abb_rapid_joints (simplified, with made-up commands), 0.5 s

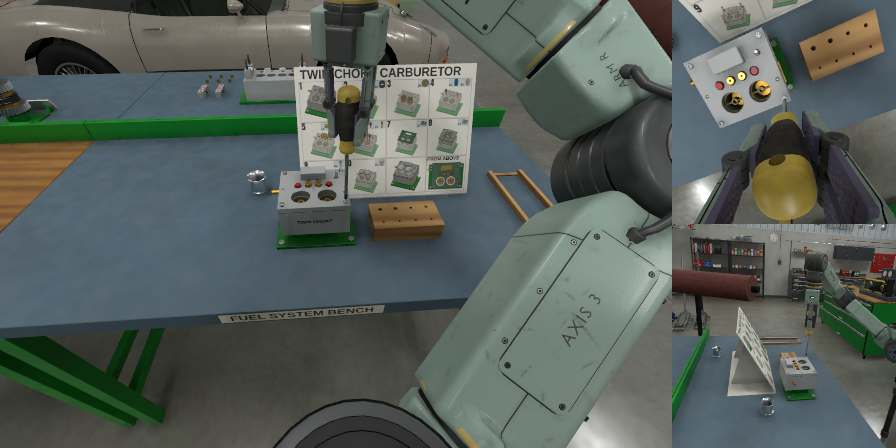R joints 41 118 -61 90 121 -115 -110, 648 92 1126, 0 0 -100, -10 -100 0, 30. Torso joints 600. Base. Head 13 45. Camera 236 18 1333, 69 15 -70, 22 -98 0
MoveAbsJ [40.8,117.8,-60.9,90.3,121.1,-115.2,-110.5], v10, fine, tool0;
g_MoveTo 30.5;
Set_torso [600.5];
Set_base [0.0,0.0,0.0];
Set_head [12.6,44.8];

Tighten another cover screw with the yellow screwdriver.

MoveAbsJ [43.4,121.6,-65.0,91.0,124.3,-110.4,-73.4], v40, fine, tool0;
g_MoveTo 22.4;
